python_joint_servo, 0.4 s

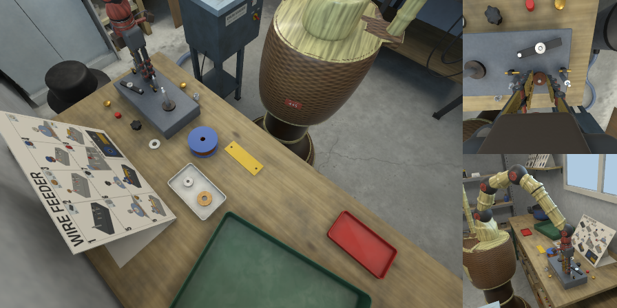R joints 61 30 36 80 0 34 -43, 324 -530 851, 0 0 -100, -32 -95 0, 30. Torso joints 268. Camera 748 3 1438, -40 -17 -90, -43 90 2
arm.servo_j([1.068, 0.517, 0.630, 1.389, 0.005, 0.600, -0.744])
arm.gripper.move(0.030)
torso.move(0.268)

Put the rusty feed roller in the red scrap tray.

arm.servo_j([1.063, 0.466, 0.617, 1.416, 0.003, 0.637, -0.738])
arm.gripper.move(0.024)
